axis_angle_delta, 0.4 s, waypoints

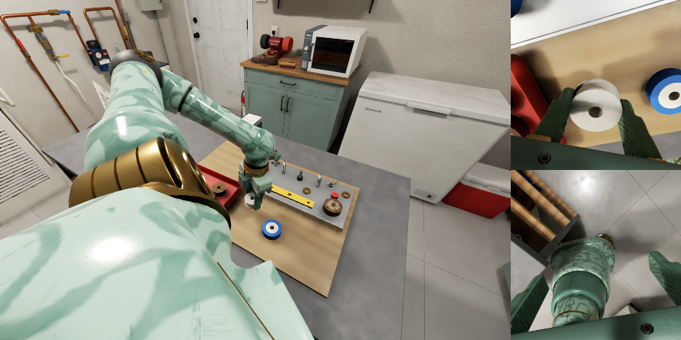R 374 -172 164, 0 0 -100, 0 -100 0, 110. L 258 450 69, -10 -2 -100, 8 -100 1, 48. Base. Head 64 42. Camera 84 74 575, 33 66 -67, 90 -44 0

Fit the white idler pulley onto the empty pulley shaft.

right position: 0.1 0.1 0.0
left position: 10.0 0.9 2.3; rotation: 0.00 -0.02 -1.00 25.7; gripper: 3.8
base: 0.0 0.0 0.0
